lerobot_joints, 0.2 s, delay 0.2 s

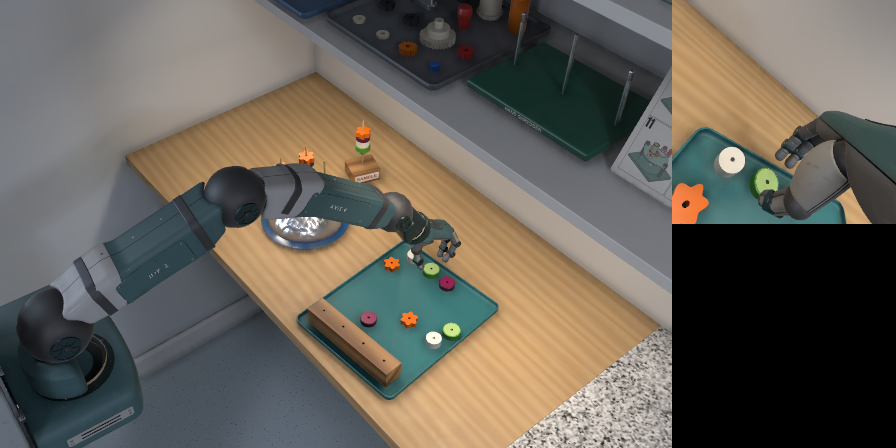R joints 4 63 64 15 0, 803 -43 46, 2 0 -100, 100 -7 2, 39, tips 15 20 124, 22 74 125, 4 74 125. Torso joints 676. Camera -37 -920 1316, 40 59 -70, 82 -57 -1
{"j1.pos": 4.4, "j2.pos": 62.7, "j3.pos": 63.7, "j4.pos": 15.3, "j5.pos": -0.2, "grip.pos": 41, "thumb_x.pos": 15.1, "thumb_y.pos": 19.8, "thumb_z.pos": 124.1, "index_x.pos": 21.5, "index_y.pos": 73.5, "index_z.pos": 125.2, "middle_x.pos": 4.2, "middle_y.pos": 74.3, "middle_z.pos": 124.7, "t1.pos": 676.2}

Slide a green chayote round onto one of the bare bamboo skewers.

{"j1.pos": 4.5, "j2.pos": 64.6, "j3.pos": 63.4, "j4.pos": 13.8, "j5.pos": -0.2, "grip.pos": 41, "thumb_x.pos": 15.0, "thumb_y.pos": 19.1, "thumb_z.pos": 124.1, "index_x.pos": 21.6, "index_y.pos": 74.0, "index_z.pos": 125.2, "middle_x.pos": 4.2, "middle_y.pos": 74.3, "middle_z.pos": 124.6, "t1.pos": 676.2}
